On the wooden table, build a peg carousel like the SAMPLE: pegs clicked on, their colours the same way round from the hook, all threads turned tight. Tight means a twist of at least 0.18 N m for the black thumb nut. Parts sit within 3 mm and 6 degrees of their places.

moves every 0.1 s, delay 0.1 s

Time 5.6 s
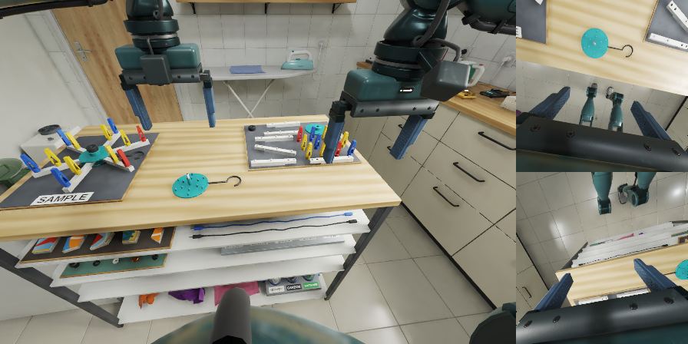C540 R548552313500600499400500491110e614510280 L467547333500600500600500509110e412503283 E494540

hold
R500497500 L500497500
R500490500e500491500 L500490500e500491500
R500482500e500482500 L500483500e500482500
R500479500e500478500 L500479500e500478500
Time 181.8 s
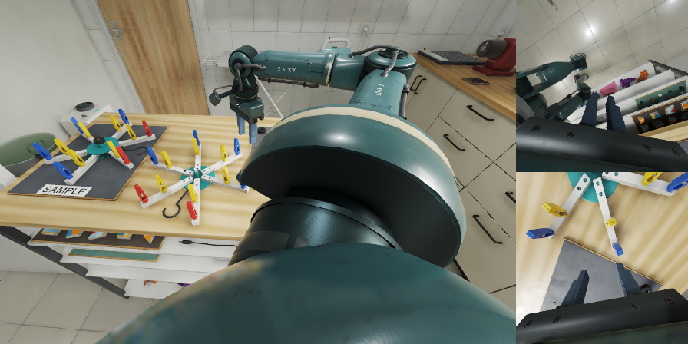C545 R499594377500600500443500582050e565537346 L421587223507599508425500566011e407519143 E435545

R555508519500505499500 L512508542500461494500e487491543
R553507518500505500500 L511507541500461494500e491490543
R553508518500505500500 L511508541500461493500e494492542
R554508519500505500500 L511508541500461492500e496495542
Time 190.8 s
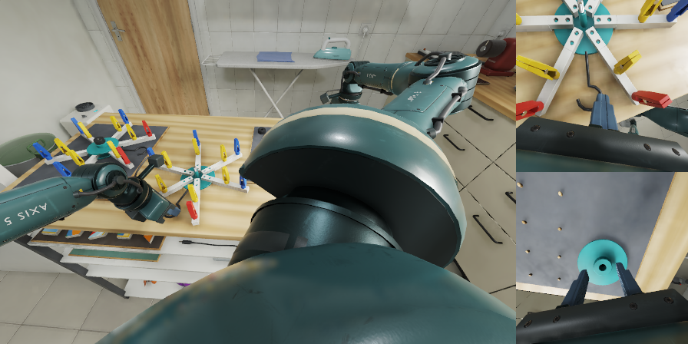C545 R581608404500600500467500594050e582536331 L449615322524592531580500440000e424534237 E435545

hold
hold
hold
R499509502
R499516502500500500460
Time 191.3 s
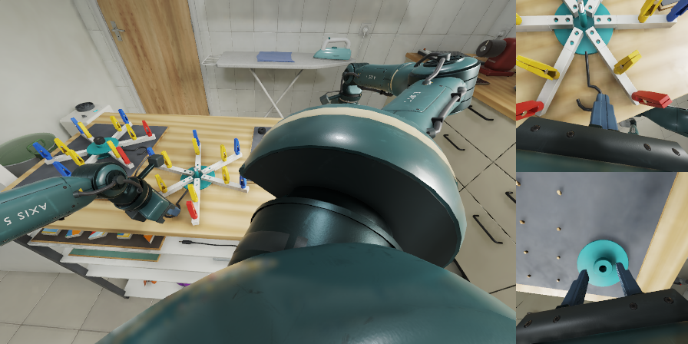C545 R581610404500600500467500594050e581536332 L449615322524592532580500440000e424534237 E435545

R499513502500500500460
R500505501500500500460
R500501500500500500464
R500500500
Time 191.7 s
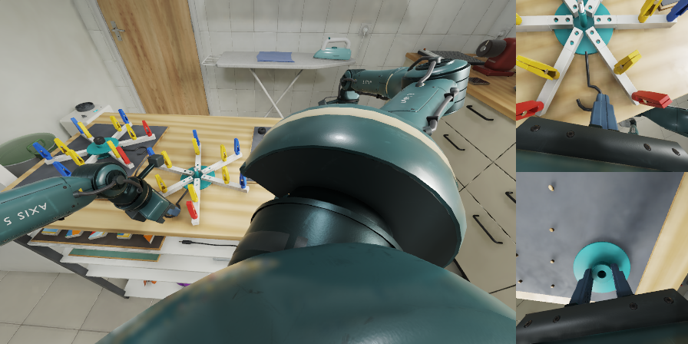C545 R581613405500600500467500594033e581537333 L449615322524592531580500440000e424534237 E435545

hold
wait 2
R495492499500497500500
R488484496500494500500
R473484489500486500500
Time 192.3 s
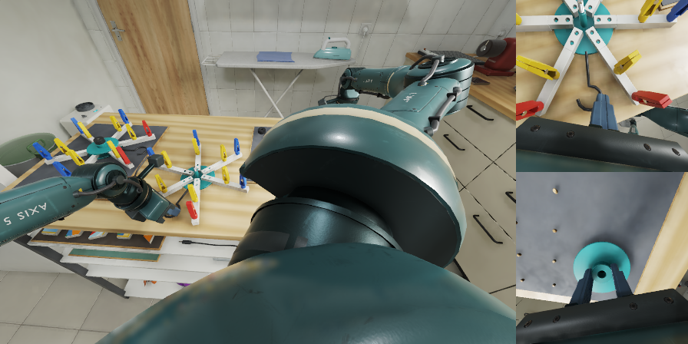C545 R578610404500600501463499593033e582536331 L449615322524592531580500440000e424534237 E435545

R458488484500479500500e508494490
R450489481500475500500
R449489480499474500500
R449490480499474500500
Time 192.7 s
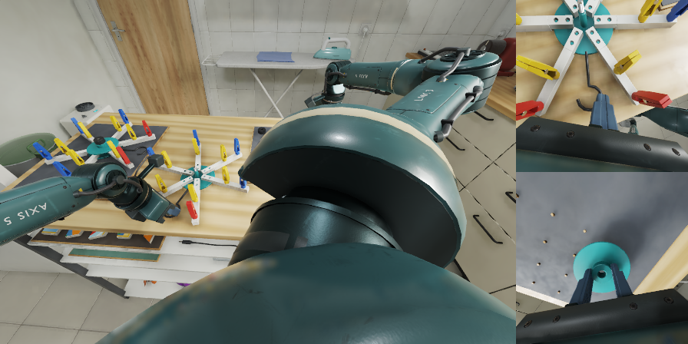C545 R559605396500600501434500575033e584533328 L449615322524592531580500440000e424534237 E435545

R448490480499474500500
R448489480500473500500
R448489480500473501500e494504508
R449490480499474501500
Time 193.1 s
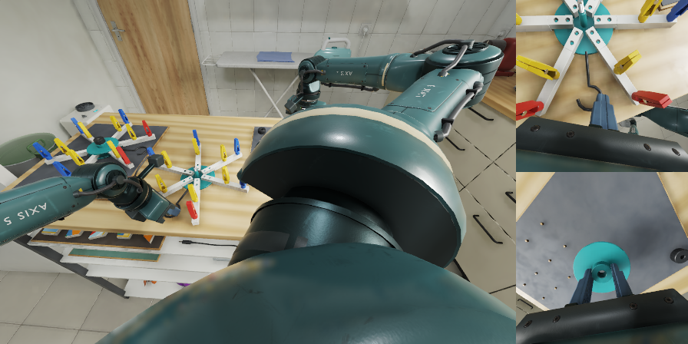C545 R537600388500600500410500543033e583532330 L449615322524592531580500440000e424534237 E435545

R449489480500474500500
R449490480500474500500
R449490480500474500500
R449489480500474500500
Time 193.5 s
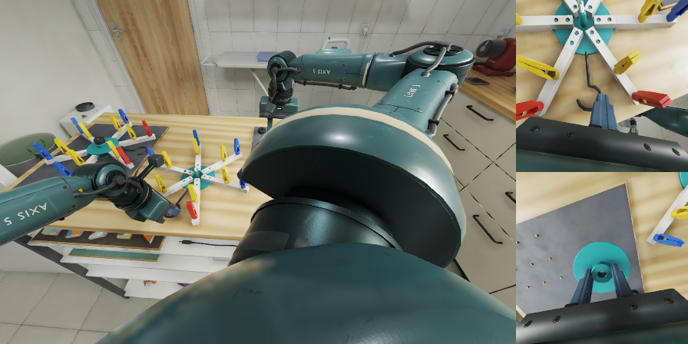C545 R518596380500600500401500511033e578533335 L449615322524592531580500440000e424534237 E435545

R449489480500474500500
R449489480499474500500
R449490481499474500500
R449489480500474500500
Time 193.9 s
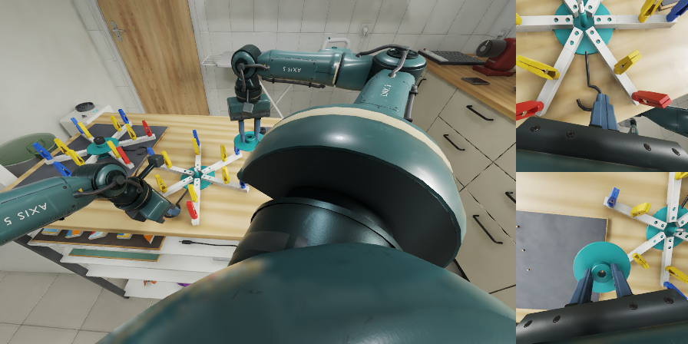C545 R494591371501600500405500468033e564538347 L449615322524592531580500440000e424534237 E435545

R448489480500474501500
R449489480500474501500
R450490480500474500500
R450494480500474500500e451508514
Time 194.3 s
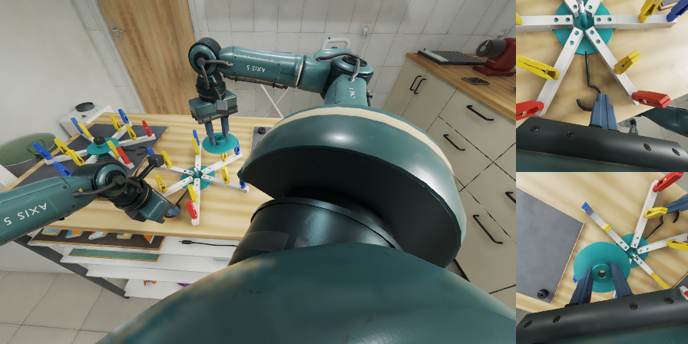C545 R474587363500600500422500437033e550542353 L449615322524592531580500440000e424534237 E435545

R452502482500476500500e453507509
R466521488501483500500e469506505
R482539493500491500500e486509501
R494537498500497501500
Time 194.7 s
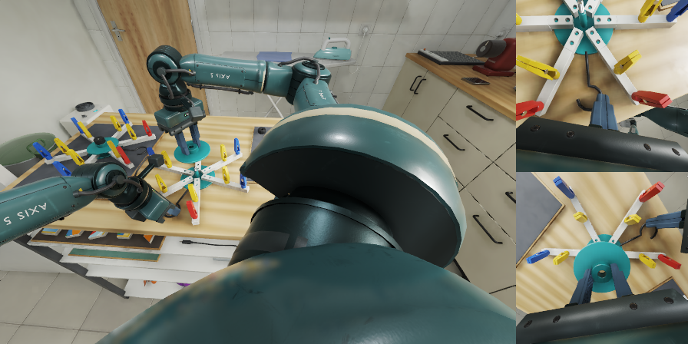C545 R457591357501600500444501417033e532545358 L449615322524592532580500440000e424534237 E435545

R498528500
R500515500
hold
R501502501
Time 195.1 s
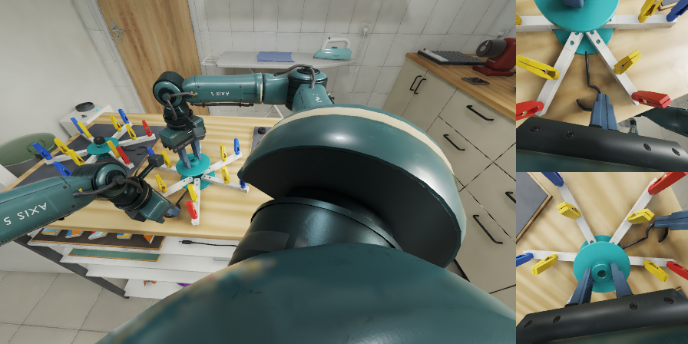C545 R456601356500600500445500416033e531548358 L449615322524592531580500440000e424534237 E435545

R500501501
hold
hold
hold
R500509501
